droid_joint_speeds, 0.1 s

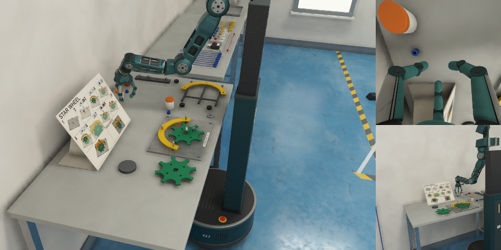R joints -16 21 80 -28 -73 -133, 534 77 84, 0 0 -100, -87 50 0, 49, tips 0 -33 152, 28 16 152, -29 17 152. Torso joints 820. Base. Camera -194 1663 1053, 19 -81 -56, -97 -24 2

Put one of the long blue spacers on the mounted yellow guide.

[-0.04, -0.22, 0.48, -0.01, -0.19, -0.06, 0.66, 0.000, 0.000, 0.000, 0.000, 0.000, 0.000, 0.000, 0.000, 0.000, 0.000, 0.163, 0.000, 0.02]
